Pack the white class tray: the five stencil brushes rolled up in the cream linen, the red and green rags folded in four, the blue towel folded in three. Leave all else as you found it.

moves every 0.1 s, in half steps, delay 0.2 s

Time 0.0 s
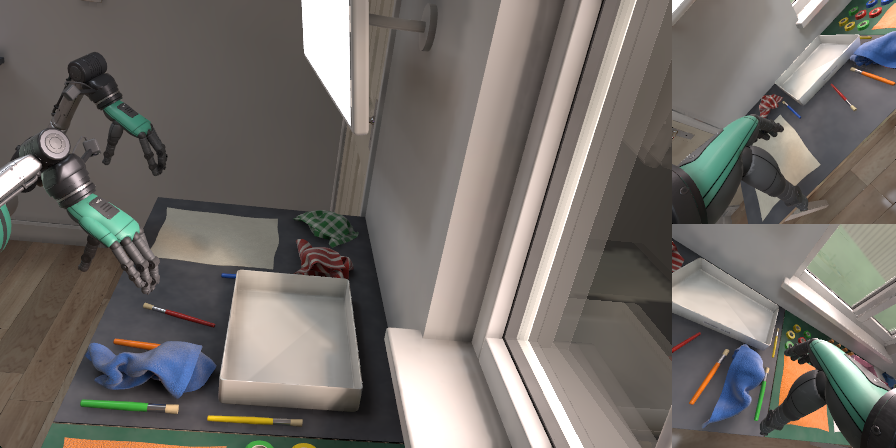C526 R428651479499600500598501482096t515488623i521606624m504606625r487607622l472604602e366632412 L402649589501600500402501518096t515512623i521394624m504394625r487393622l472396602e337669621

hold
Rm500498500
Ri498500500m500481499r500489501l500498501
Ri496500500m500456485r500458494l502476507
Ri495500500m502446462r502437467l506446496
Rm502461457r503451448l507440468
Ri498500500m502484471l505464455
Rl501491466
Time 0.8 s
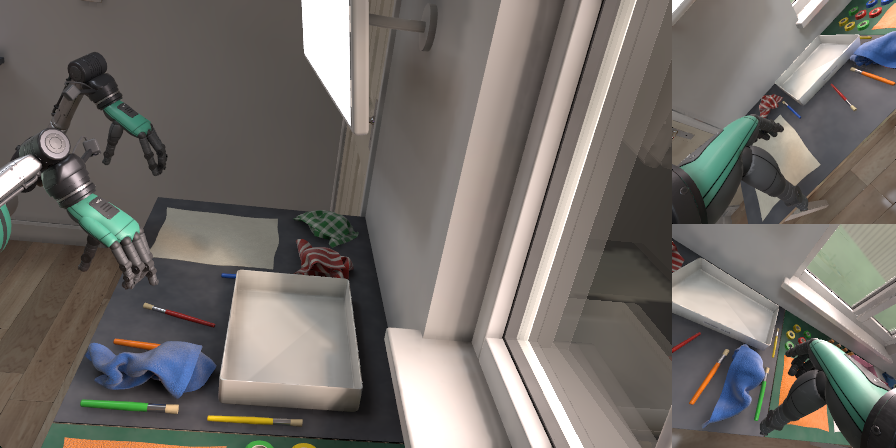C526 R428651479499600500598501482075t515488623i516605624m505551598r489548601l476560605e366632412 L402649589501600500402501518096t515512623i521394624m504394625r487393622l472396602e337669621

Rm500499494l500501485
Rm500500495r500501495
R498492501l500500497 L498494501
R496480500499500498500e496488502 L496482500499500498500e504490500
R494464501e493472503 L494466501e501474502
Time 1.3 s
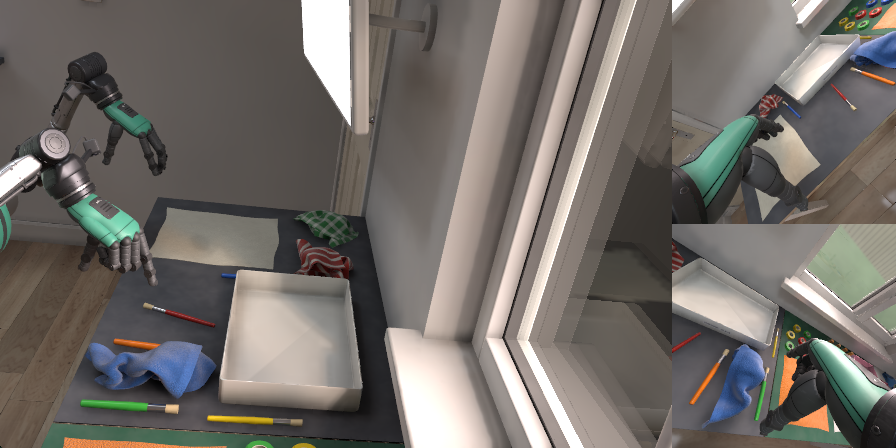C526 R428651479499600500598501482072t515488623i515606624m506543576r490539569l479539561e366632412 L402649589501600500402501518096t515512623i521394624m504394625r487393622l472396602e337669621

R492450502e489458505 L492452502e496458502
R494444501e486452508 L494446501e495448502
R498448501500500500500e486452508 L497448499e496448502
R502456499e487456506 L502456499500500500500e492452502
R502462499e486456504 L502460499e486452502
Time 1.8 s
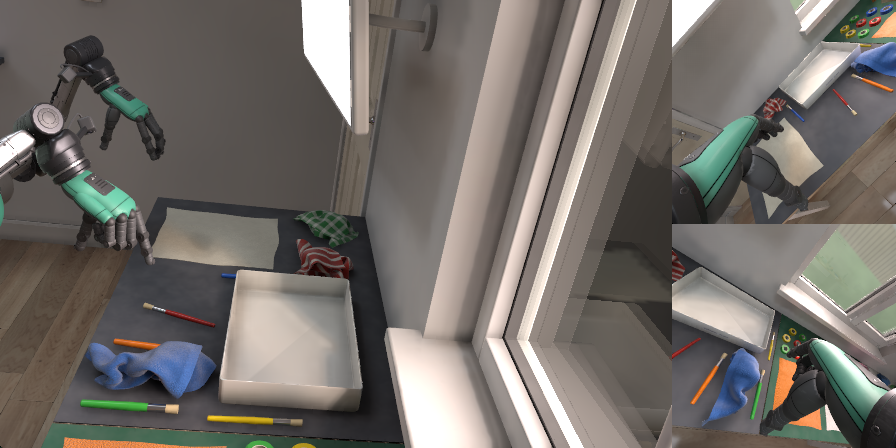C526 R426640479500600500598500482072t515488623i515606624m506543574r490540566l478539559e363623414 L401639589502600500402502518096t515512623i521394624m504394625r487393622l472396602e338660621

R500460500e485454505 L500460500e484452503
R498460501e486456504 L498460501e486452502
R500462500e486456504 L500460500e486452502
R502458499e485454507 L502458499e486450502
R502462499e487458506 L502462499e487452501
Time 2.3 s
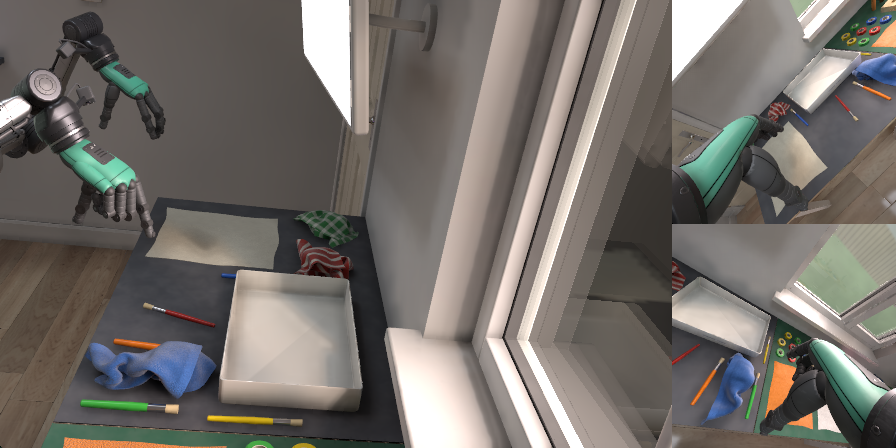C526 R427627479500600500598500482072t515488623i515606624m506543574r490540566l478539559e359608416 L401626589502600500402502518096t515512623i521394624m504394625r487393622l472396602e334644622

R500466500e489462505 L502464499e488456503
R502468499e489462505 L502464499e488456503
R502468499e490462507 L500466500e490456502
R502470499e492466506 L502468499e492460502
R504474498501500502500e494470505 L504474498501500502500e492464502
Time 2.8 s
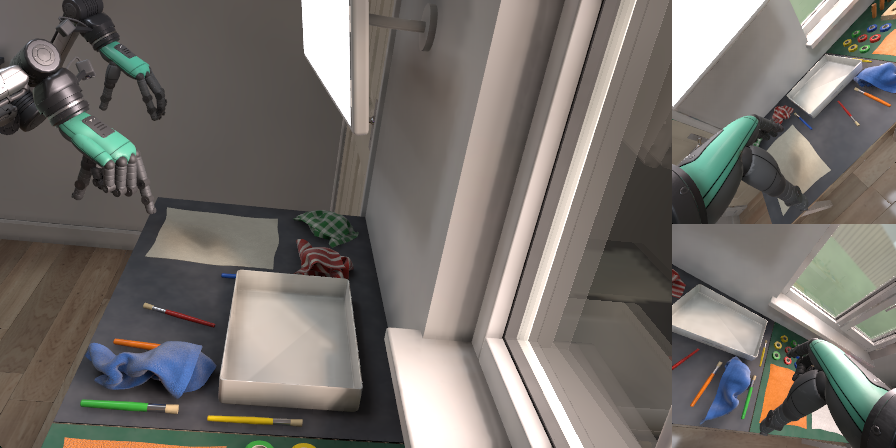C526 R427618479500600500598500482072t515488623i515606624m506543574r490540566l478539559e356599417 L402617589501600500402502518096t515512623i521394624m504394625r487393622l472396602e332633622

R504486498e495474502 L504484498e492472502
R502498499 L502496499
R502502499
R502502499
hold
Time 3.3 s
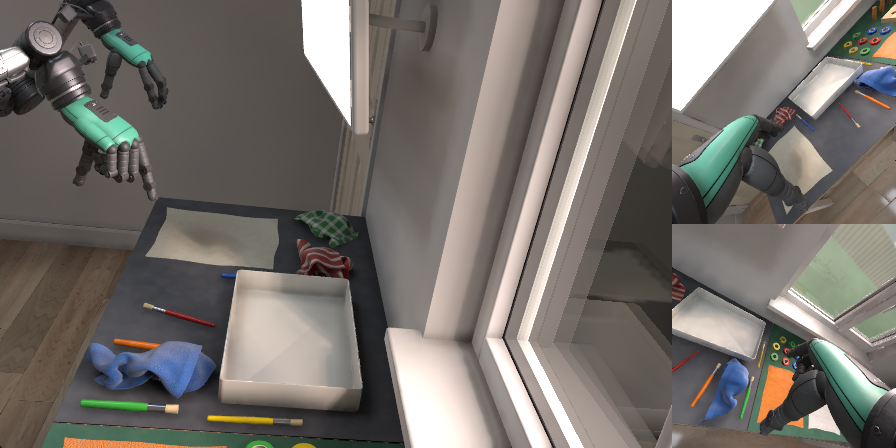C526 R428613479499600500598501482072t515488623i515606624m506543574r490540566l478539559e354592418 L402611589501600500402501518096t515512623i521394624m504394625r487393622l472396602e330625622

hold
B500501501
B503507503
B507516506
B512526511
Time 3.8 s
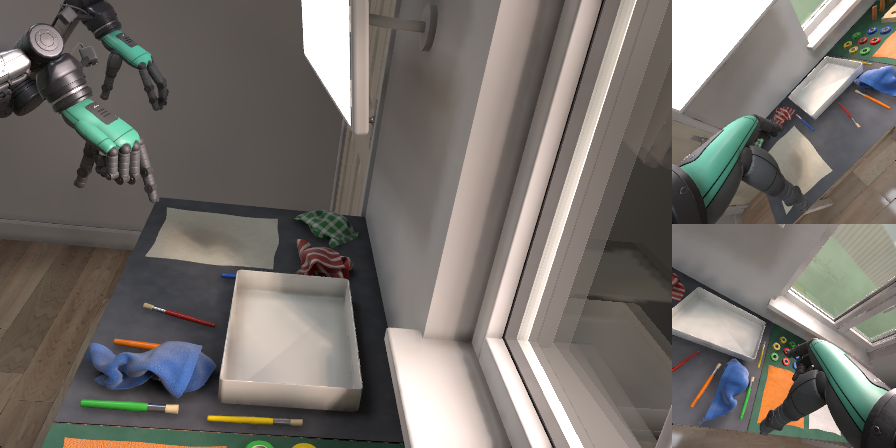C526 R428613479499600500598501482072t515488623i515606624m506543574r490540566l478539559e354593419 L402612589501600500402500518096t515512623i521394624m504394625r487393622l472396602e330626623

B516535515
B519543518
B521550521
B523555524
B525559525
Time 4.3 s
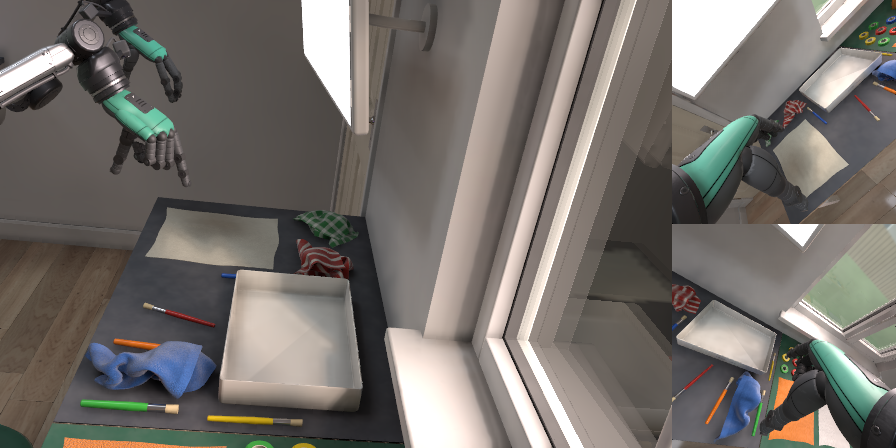C526 R438613499499600500599501487072t515488623i515606624m506543574r490540566l478539559e367593436 L408612608501600500401500513096t515512623i521394624m504394625r487393622l472396602e334626638

B526561526
B526562526
B526560526
B524556524
B522550522
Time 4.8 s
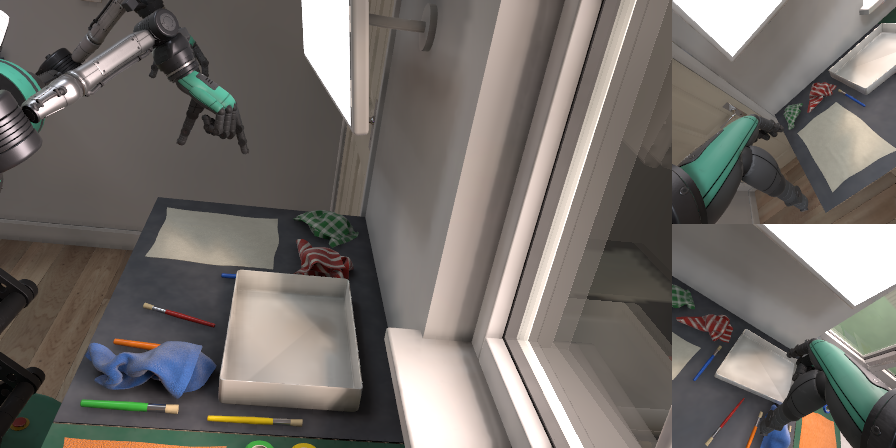C526 R456613543499600500600501496072t515488623i515606624m506543574r490540566l478539559e391593473 L415612648500600500400500504096t515512623i521394624m504394625r487393622l472396602e338626672

L498496495 B519544519
B516536515
B512527511
B508517507
hold
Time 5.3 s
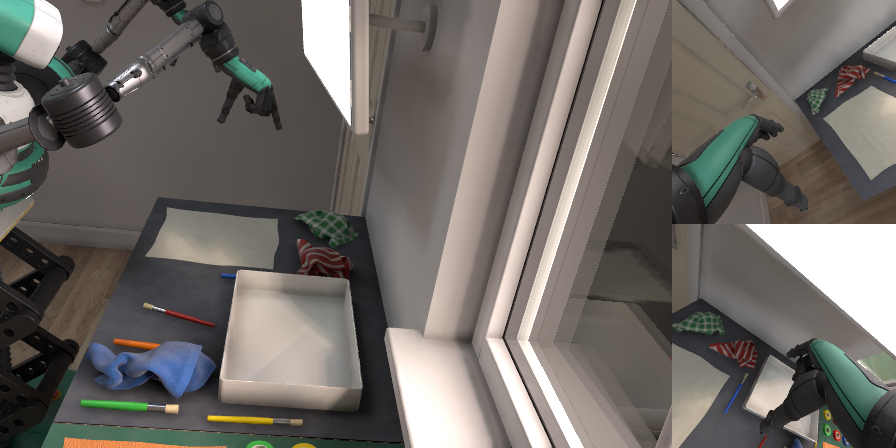C526 R468613580499600500600501504072t515488623i515606624m506543574r490540566l478539559e408593505 L419612682500600500400500496096t515512623i521394624m504394625r487393622l472396602e340626699

hold
hold
hold
hold
hold
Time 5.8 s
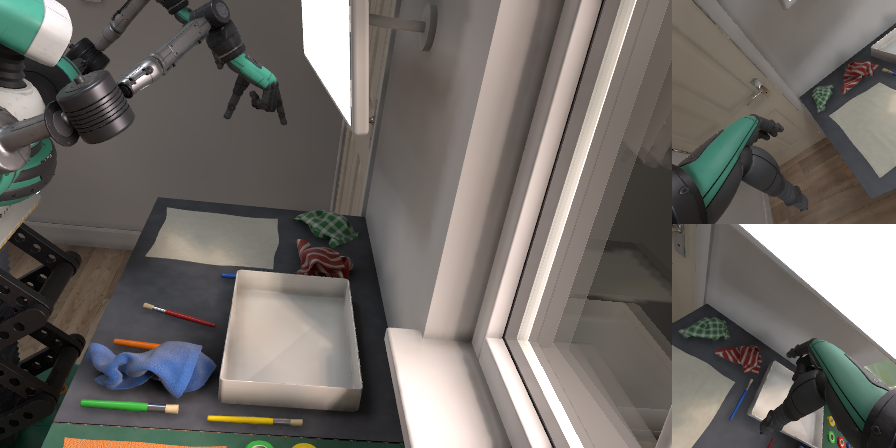C526 R469613585499600500600501505072t515488623i515606624m506543574r490540566l478539559e411593510 L419611686501600500400501495096t515512623i521394624m504394625r487393622l472396602e341626703

hold
hold
hold
R499502503501500502500
R497508508504498505500
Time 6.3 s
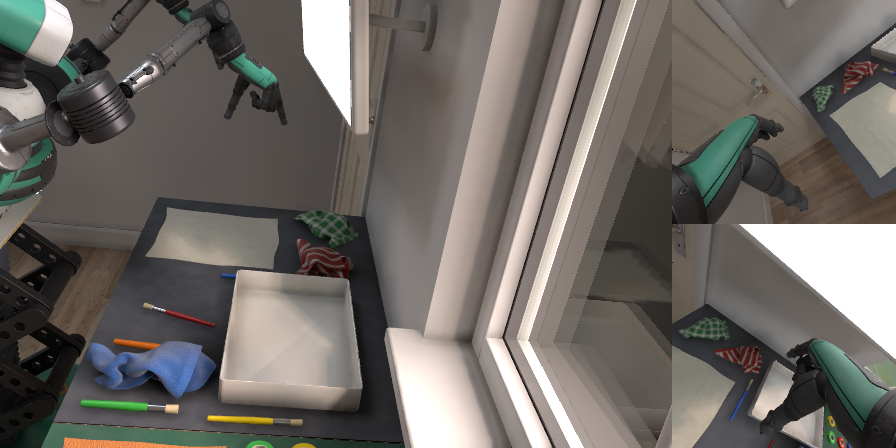C526 R469613586499600500600501505072t515488623i515606624m506543574r490540566l478539559e411593510 L419612687501600500400501495096t515512623i521394624m504394625r487393622l472396602e341626703

R491514515510494508500
R487520519517492512500e502512486
R480526524521490517500e505514487
R475530531527488521500e508522483
R467530539534488526500e508528479
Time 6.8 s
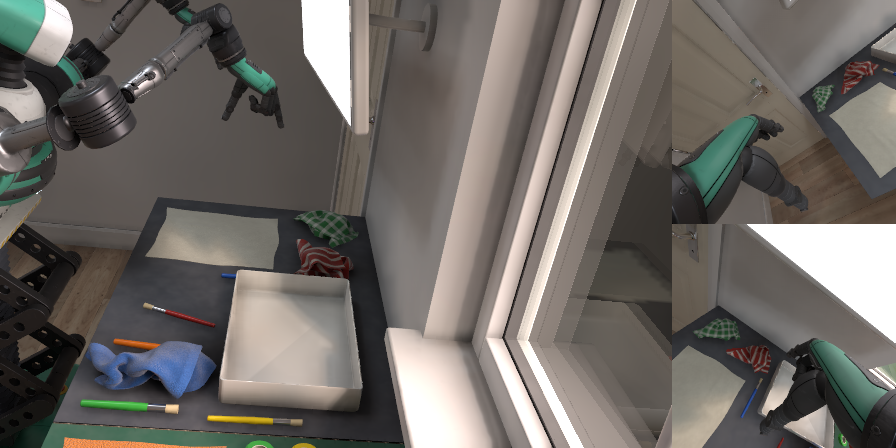C526 R467616589493600507599506509072t515488623i515606624m506543574r490540566l478539559e412595509 L419612687501600500400501495096t515512623i521394624m504394625r487393622l472396602e341626703

R460530542540488530500e511538475
R455522545544488535500e509544472
R448512546551490540500e506542471
R447502544557492547500e506546469
R448484539561496551500e505554467
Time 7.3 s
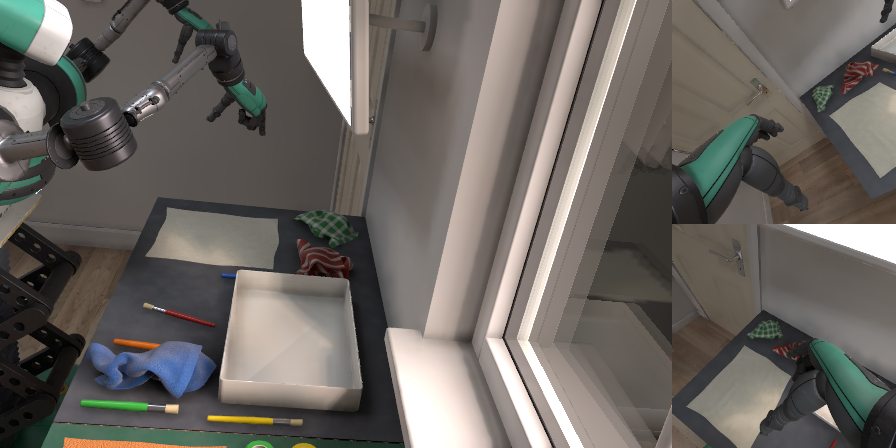C526 R456623601467587536593526525072t515488623i515606624m506543574r490540566l478539559e414603503 L419612687501600500400501495096t515512623i521394624m504394625r487393622l472396602e340625703

R454474530563500557500e504564465
R464454518568506561500e494556459
R480444505568512568500e490558458
R497438488569518574500e487564457
R522442472567522579500e483568457
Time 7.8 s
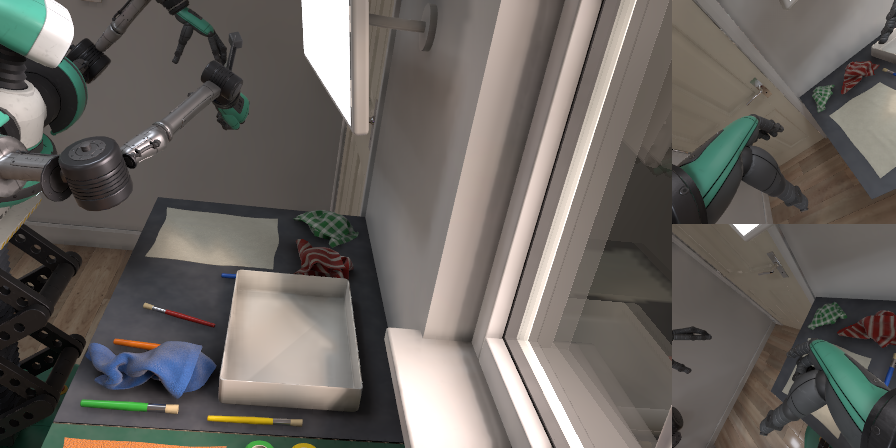C526 R443616612436531570575547547072t515488623i515606624m506543574r490540566l478539559e414617494 L419612687501600500400501495096t515512623i521394624m504394625r487393622l472396602e341626703

R549450453563526585500e478566457
R572464436561532591500e471564456
R588490423557536595500e467564456
R598522411549538598500e460558457
R603560403543538604500e456556456
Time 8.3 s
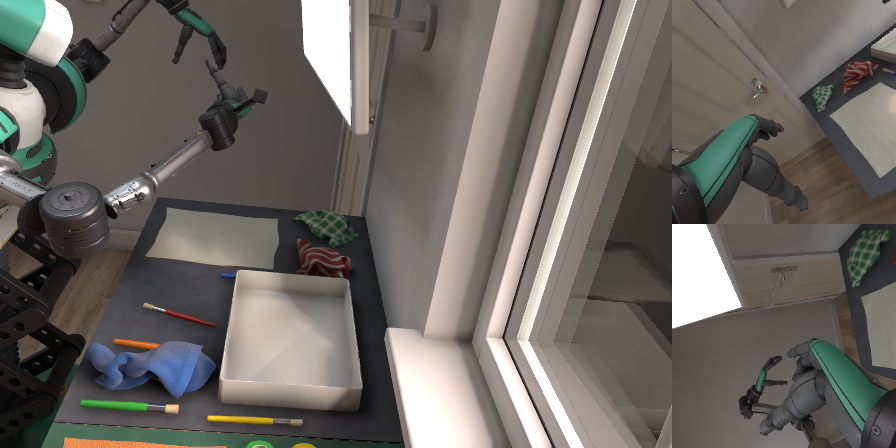C526 R452599603466444575546560565072t515488623i515606624m506543574r490540566l478539559e409633483 L419612687500600500400500495096t515512623i521394624m504394625r487393622l472396602e341626703

R597596399537538606500e452550458
R580632400531538607500e449544460
R560654400525538607500e447536461
R539664397520538607500e448526462
R520662390520538605500e448514464
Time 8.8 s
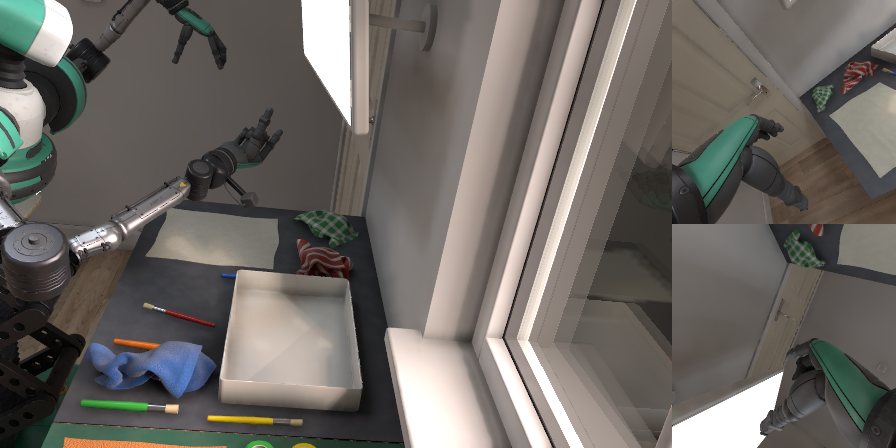C526 R481618576558432545512562578072t515488623i515606624m506543574r490540566l478539559e397646471 L419612687501600500400501495096t515512623i521394624m504394625r487393622l472396602e341626703

R504646379520540601500e450502463
R492624372520540596500e456492465
R477602372520542592500e459484468
R463580381519540586500e460478470
R447562394520538579500e464476475
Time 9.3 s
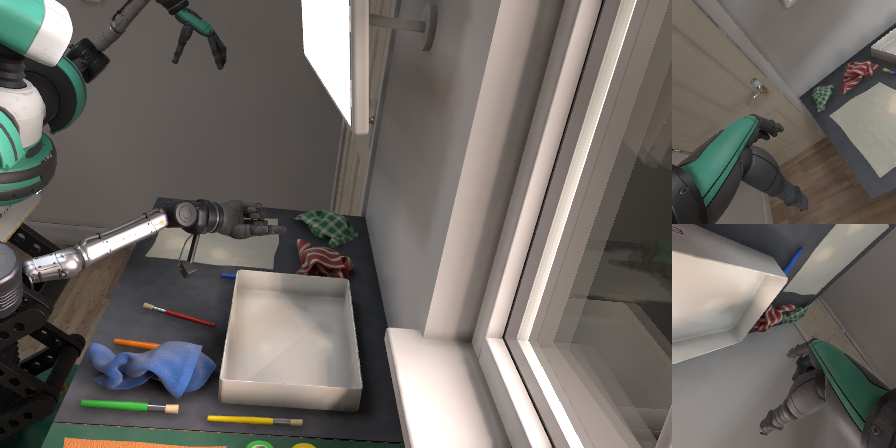C526 R487663543599510508488545588072t515488623i515606624m506543574r490540566l478539559e383649460 L419612687500600500400501495096t515512623i521394624m504394625r487393622l472396602e341626703

R434546409521534574500e465476476
R428530423519530570500e469476479
R426516439518526564500e473478484
R426504453518522558500e474478486
R427492461515518552500e477478488
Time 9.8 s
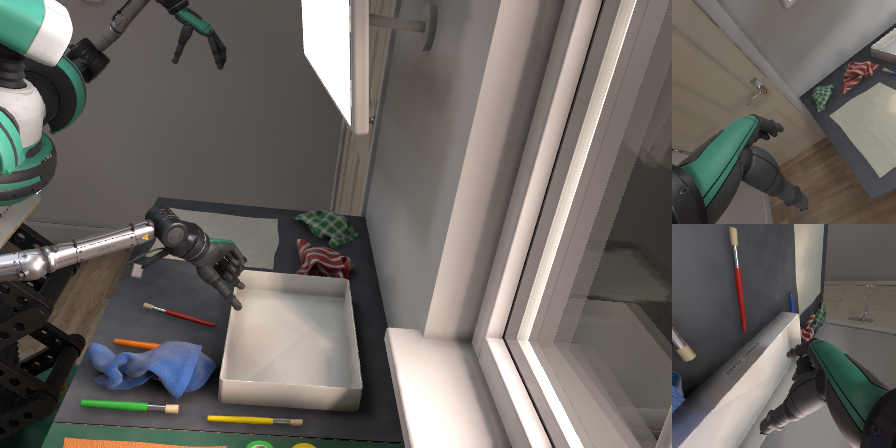C526 R470681516565575488494521598072t515488623i515606624m506543574r490540566l478539559e373642453 L419612687501600500400501495096t515512623i521394624m504394625r487393622l472396602e341626703

R431484470514514546500
R439480477513512543500
R447478480512508536500
R456478485509506529500
R464478488506506523500
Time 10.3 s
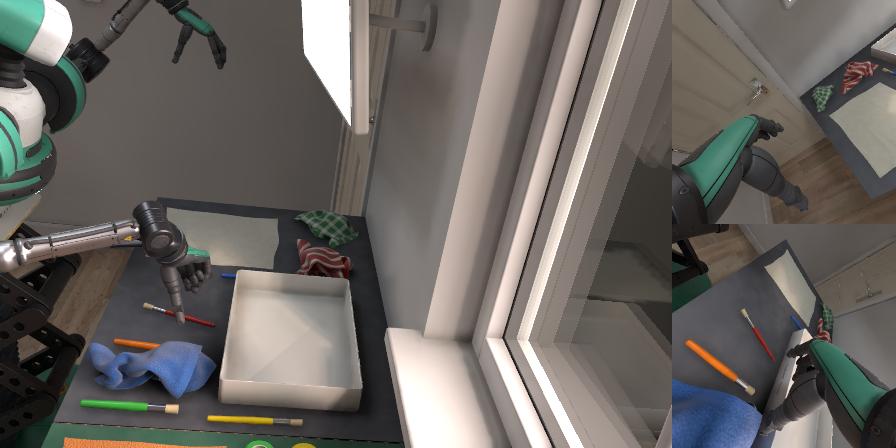C526 R448680506522597493503506600072t515488623i515606624m506543574r490540566l478539559e366636449 L419612687501600500400501495096t515512623i521394624m504394625r487393622l472396602e340625703

R473480493506504519500
R482486495506502513500
R489492496503502507500
hold
hold
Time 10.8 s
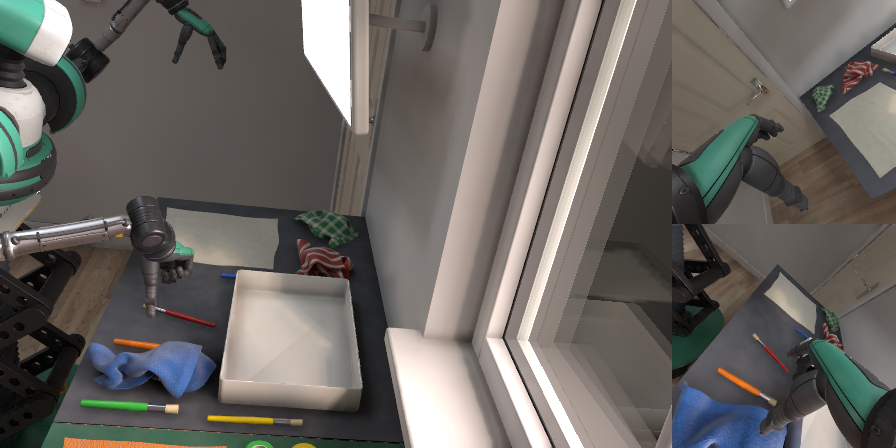C526 R438675504502600500506500600072t515488623i515606624m506543574r490540566l478539559e363632448 L419612687501600500400501495096t515512623i521394624m504394625r487393622l472396602e340625703

hold
R500504500t500501500i500499500
R500506500t500507502i500493502m500500499r500500499
R500508500t500502500i500499500m500500501r500501500
R500510500t500505501i500496501m500500501
R500510500t500505501i500494501m501500500
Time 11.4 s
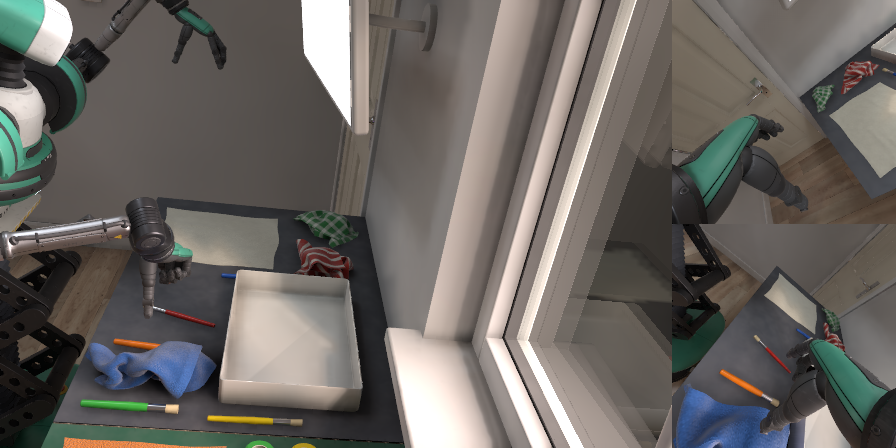C526 R438675503500600500507500600068t515490624i515603624m506544574r490540566l478539559e362632448 L419612687501600500400501495096t515512623i521394624m504394625r487393622l472396602e340625703

R500510500t500504501i500495501m500500499
R498512501t500504501i500496501r500499500
R498512501t500511501i500489501m500500498r500500498l501501498
R500512500t500502499i500498499m500500501r500499500l501500500
R500512500t500500499i500500499m500500501r500500501
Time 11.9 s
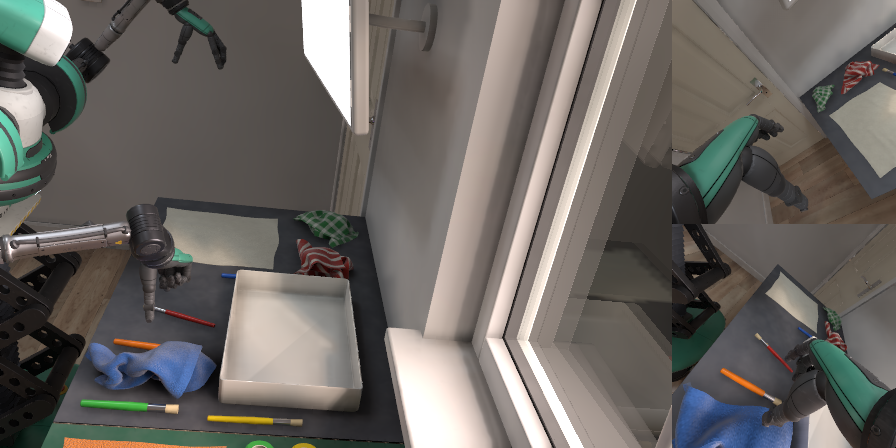C526 R438678503500600500507500600058t515497625i515596626m506543574r490541566l478539559e362632448 L419612687501600500400501495096t515512623i521394624m504394625r487393622l472396602e340625703

R500514500t500499499i500502499
R500514500t500505500i500493500m500500499r500500499
R500514500t500501500i500498500m500500501r499500500
R500514500t500502498i500497494m500500501
R500514500t500505495i500497496
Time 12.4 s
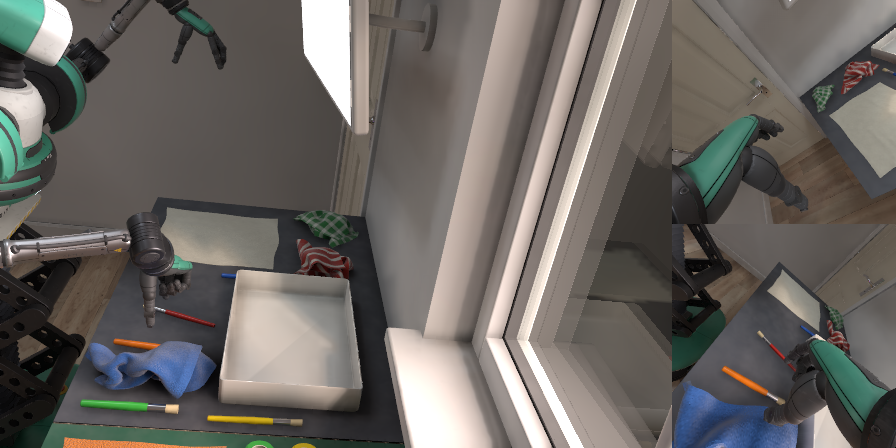C526 R438682503500600500507500600049t515502625i515590625m506543574r490540566l479539559e362633448 L419612687501600500400501495096t515512623i521394624m504394625r487393622l472396602e340625703

R500514500500498500500t500512500i500490499m500500498r500500498l500501499
R500514500t500499500i500500497m500500499r501500500l500501500
R500514500t500499495i500499492l500500501
R499514498t500499492m500500501r500500501
R499514498t499503492i500498492
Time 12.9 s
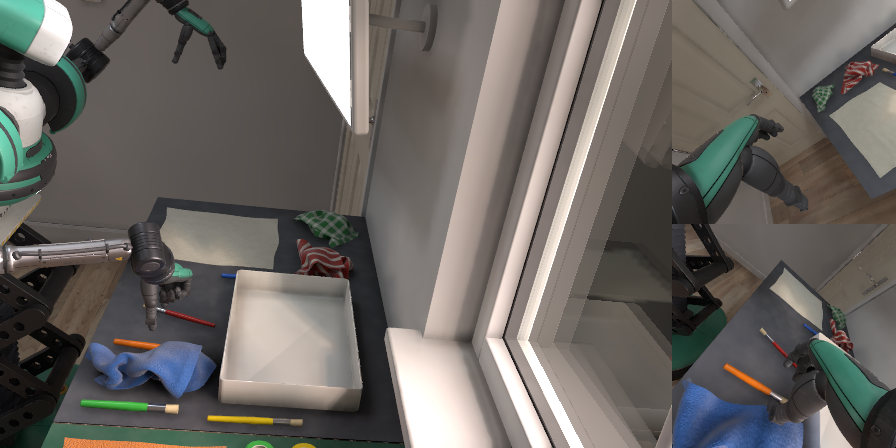C526 R438686504500600500506500600037t515510623i515581622m506543574r490540565l479539559e362634448 L419612687501600500400501495096t515512623i521394624m504394625r487393622l472396602e340625703

R500512500t499504492i500497494
R500512500t500505492i500496494
R500514500t501505493i501497497
R500514500t501504496i501496499
R498512501t501504499i500499500
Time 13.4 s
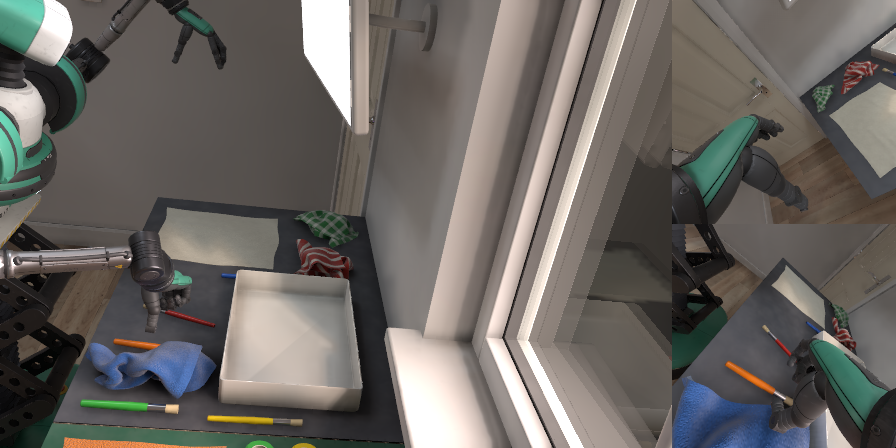C526 R438690503500600500506500600033t515513610i516579609m506543574r490540566l479539560e363635448 L419612687501600500400501495096t515512623i521394624m504394625r487393622l472396602e340625703

R498510501t500505499i500494499m500500498r500500498l500500498
R500510500t500501500i500498500m500501500r500501500l501500500
R502510499t501504500i501495501m500500501r500500501
R500510500i500497501m500500501r500500501l500500501
R500508500i501495500
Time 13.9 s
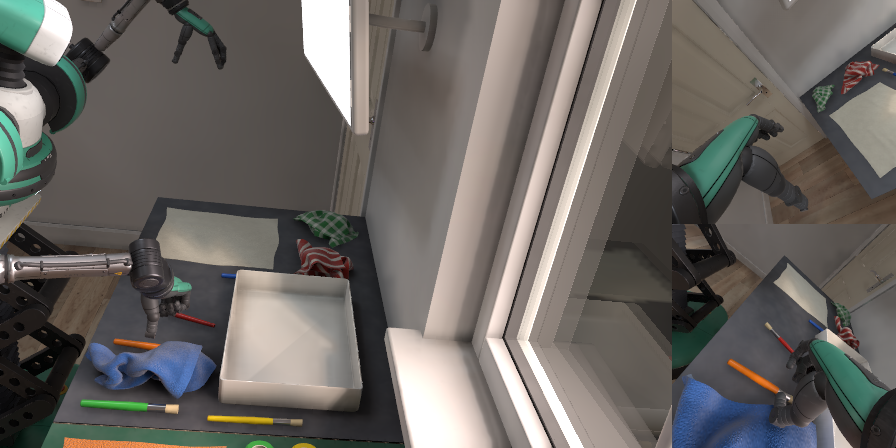C526 R438693503500600500506500600023t516520606i517573607m506544573r490540565l479539559e363636449 L419612687501600500400501495096t515512623i521394624m504394625r487393622l472396602e340625703

R500506500t500502500
R500506500t500503500
Rt500503500i500499500
Rt500501499i500497499m500500499l500500499
Rt501505498i501493497m500500497r500500497l501500498
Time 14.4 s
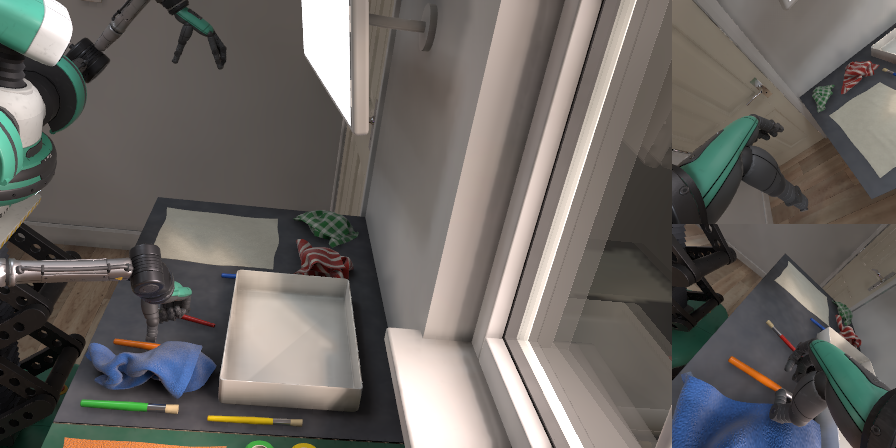C526 R438695503500600500506500600017t517524607i518568608m506544575r490540566l478539560e363637449 L419612687501600500400501495096t515512623i521394624m504394625r487393622l472396602e340625703

Rt500500499i500499500m500499500r500500499l501500500
R498502501t500500501i499503501m500500501r500500501
R496508502l500500501
R495516504
R496522506
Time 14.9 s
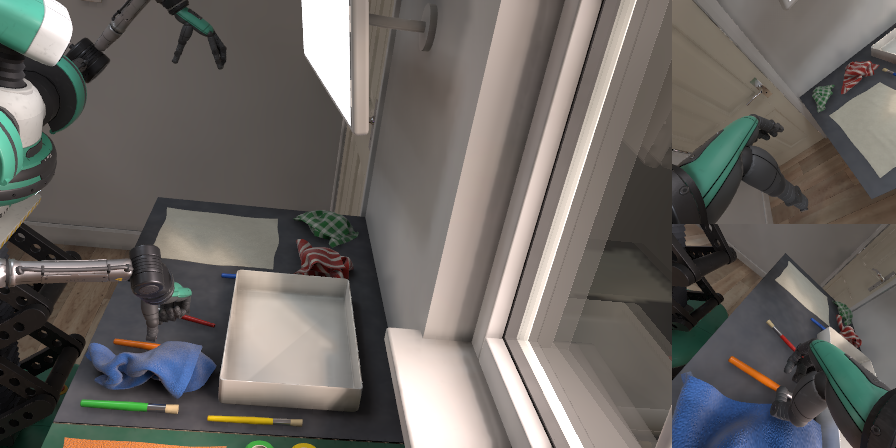C526 R438696504500600500506500600012t517527606i518565607m506543574r490540565l479539559e363637449 L419612687501600500400501495096t515512623i521394624m504394625r487393622l472396602e340625703

R496524506
R495524504
R496522502
R498518501
R500514500
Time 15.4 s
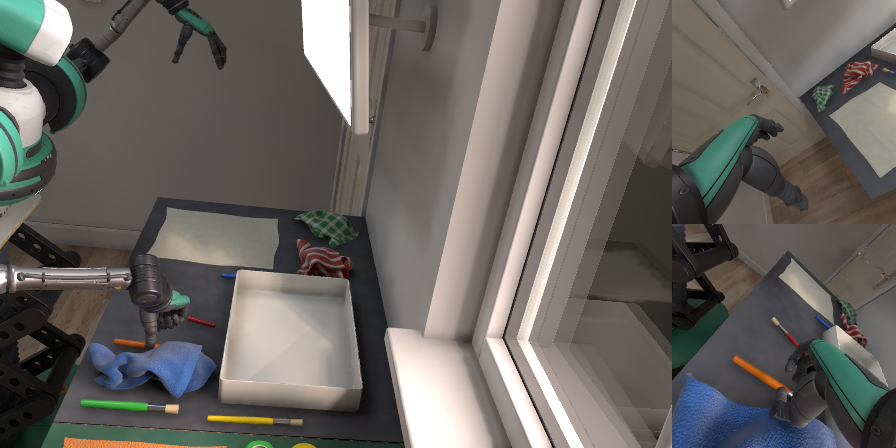C526 R437702505500600500506500600014t517527607i517567607m506544574r490540566l479539560e363638449 L419612687501600500400501495096t515512623i521394624m504394625r487393622l472396602e340625703

R500514500
R499512498
R499512498
R500510500
R500510500
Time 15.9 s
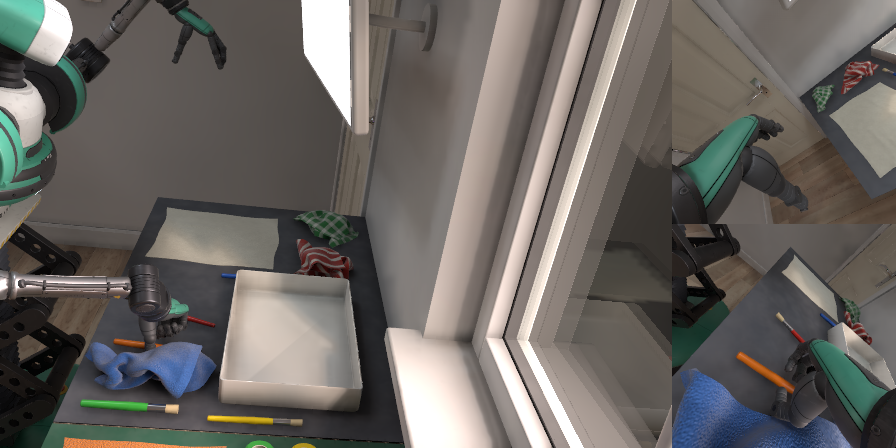C526 R436706505500600500506500600014t517527607i517567607m506544574r490540566l479539560e363639449 L419612687501600500400501495096t515512623i521394624m504394625r487393622l472396602e340625703

R499508498
R499508498
R500506500
hold
hold
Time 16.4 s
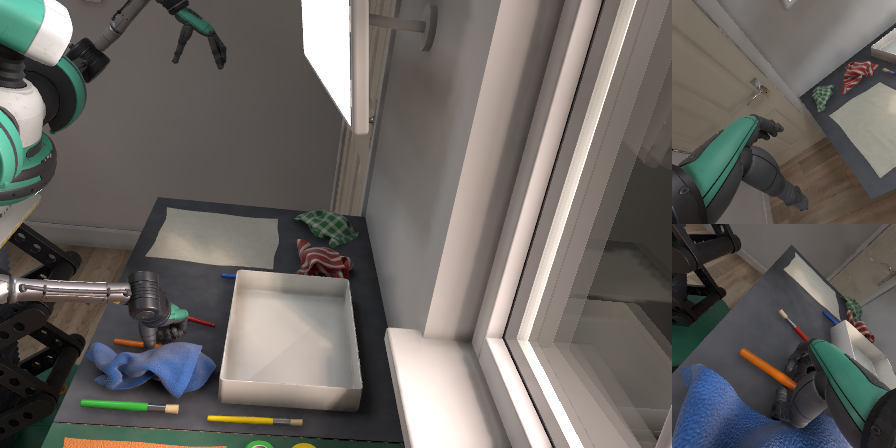C526 R436709505500600500506500600014t517527607i517567607m506544574r490540566l479539560e363641450 L419612687501600500400501495096t515512623i521394624m504394625r487393622l472396602e340625703

R499504498i500500501 L500500500
R499506498
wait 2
Rt500503500i500498501
Rt500505500i500496501
hold
Ri500496501
Ri500496501
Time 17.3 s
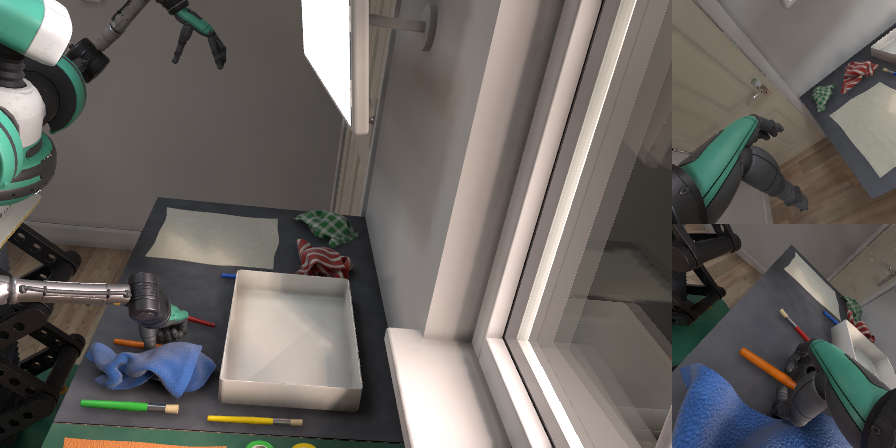C526 R436709505500600501506499600009t517530606i518565607m506544574r490540566l479539560e363641450 L419612687501600500400501495096t515512623i521394624m504394625r487393622l472396602e340626703

Rt500502500i500496501
Rt500502500i500496501
Rt500503500i500496501
Rt501500500i500498500
Rt501501499r500500499l500500499
Rt501503498i501496498m500500497r500500497l500500497
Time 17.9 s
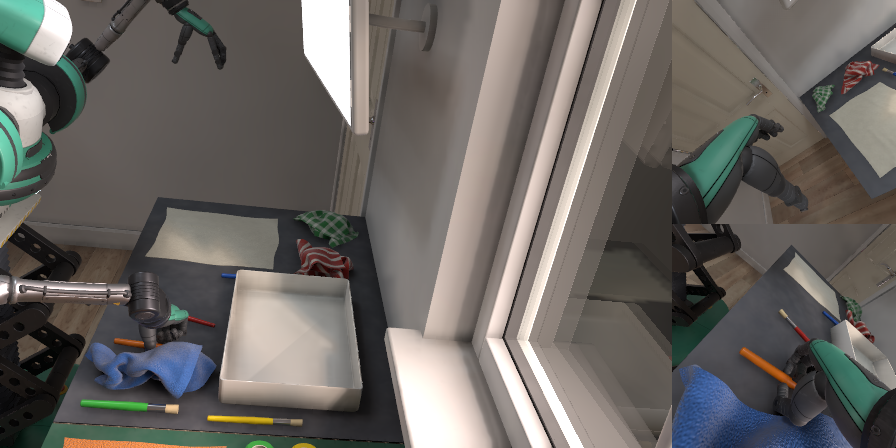C526 R436709505500600501506499600004t517533607i518560608m506544574r490540566l479539560e363641450 L419612687501600500400501495096t515512623i521394624m504394625r487393622l472396602e340626703

Rl501500497
Rm500500497r500500497
Rm500500497r500500497l501501497
Rm500500497r500500497
R499504498m500500497r500500497l500500498
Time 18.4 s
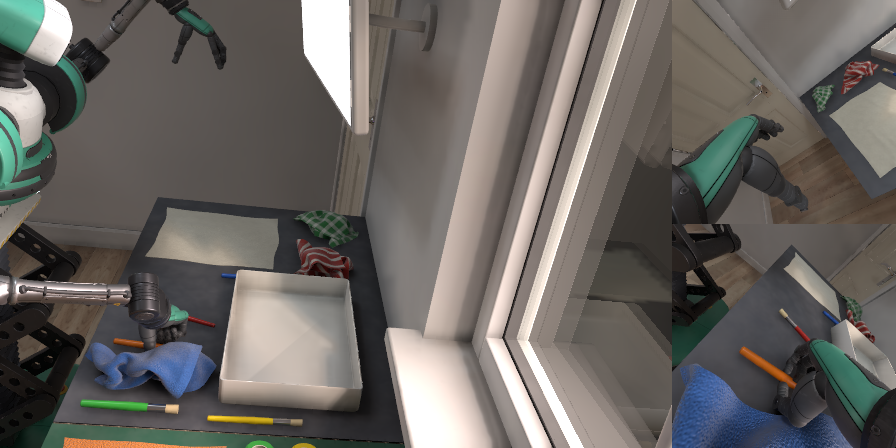C526 R436709505500600501506499600003t518534606i519559607m506544571r490540563l479539557e363641450 L419612687501600500400501495096t515512623i521394624m504394625r487393622l472396602e340626703

R499500498m500500497l500501498
R499494498
R499486498t500503499m500501498r500501499
R500480500
R501478502
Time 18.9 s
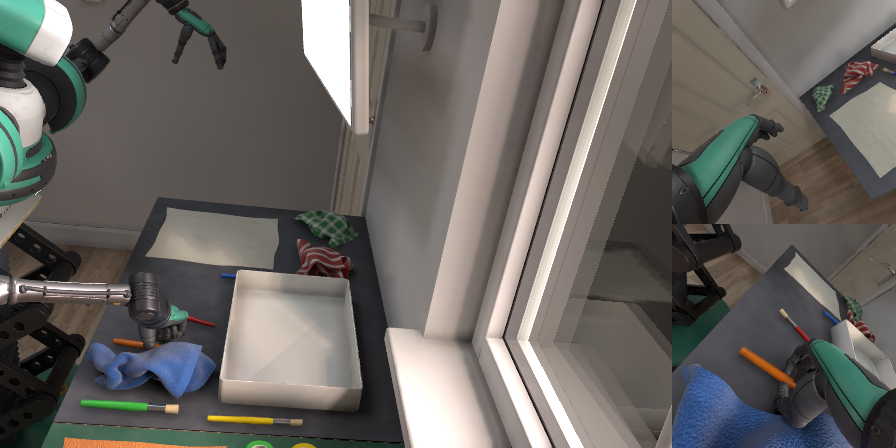C526 R436709504500600500506500600003t518534606i519559607m506544566r490540559l479540553e363641450 L419612687501600500400501495096t515512623i521394624m504394625r487393622l472396602e341626703

R501474502i500496499m500500499r499501499l500501499
R502464510500504500500
R503452521500510500500
R504440538500518500500
R508436551500522500500
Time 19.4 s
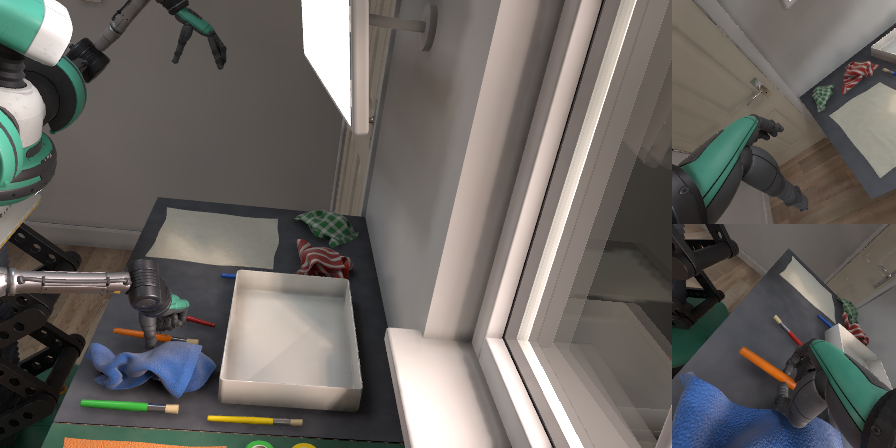C526 R437702505500600500507500600003t518534606i518559608m506545564r490541558l479541552e363638449 L419612687501600500400501495096t515512623i521394624m504394625r487393622l472396602e340626703

R509446558502526499500
R508460560503528501500
R509478562502526499500
R509492564502526499500
R509498568502528499500
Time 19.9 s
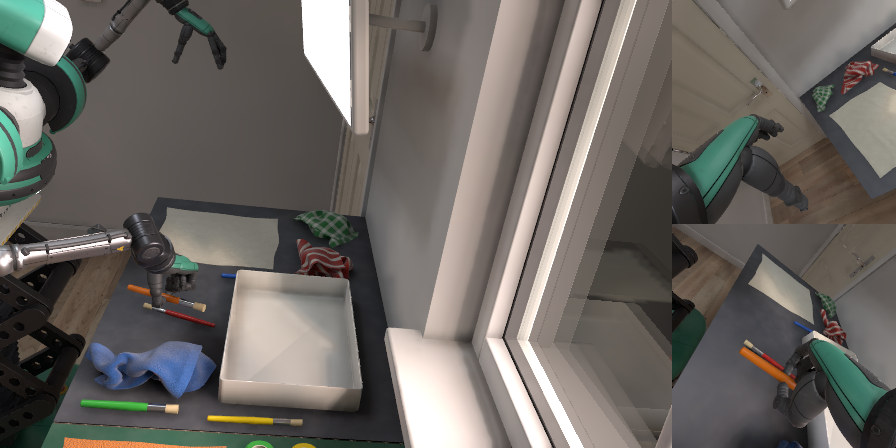C526 R438688518500600500528500596003t518534606i518559608m506545564r490542558l478542552e364637449 L419612687501600500400501495096t515512623i521394624m504394625r487393622l472396602e340626703

R509500573502530499500
R509498577502532499500
R508498580502534499500
R510498584502534499500
R510498585502534499500
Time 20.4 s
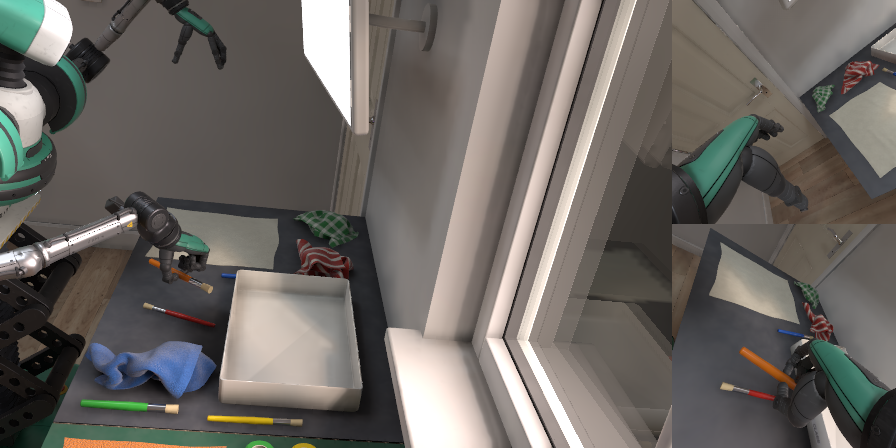C526 R441687537500600500553500585003t518534606i518559608m506545564r490542558l478542552e373647454 L419612687501600500400501495096t515512623i521394624m504394625r487393622l472396602e340626703

R509498588502534499500
R509500588502534499500
R511500587500534500500
R512500589500534500500e562528588
R512500589500532500500
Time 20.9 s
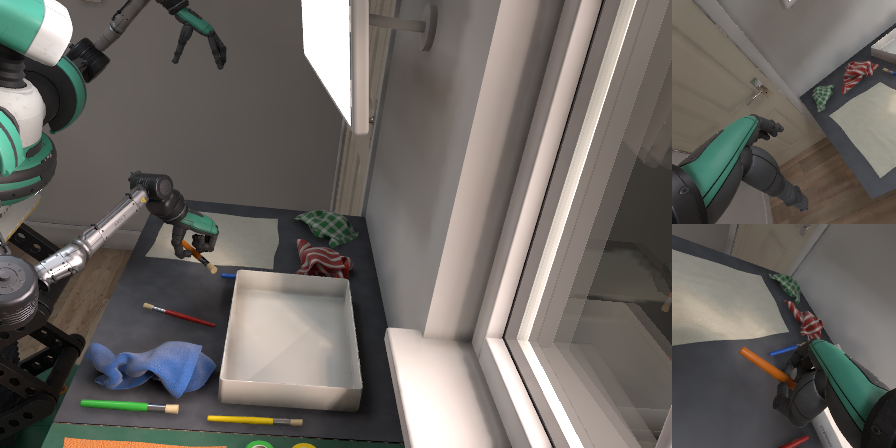C526 R444687561500600500576500564003t518534606i518559608m506545564r490542558l478542552e389660470 L419612687501600500400501495096t515512623i521394624m504394625r487393622l472396602e340626703

R513500586500530500500
R513498582502528499500
R514500579502526499500
R515500577500524500500
R516502574500522500500
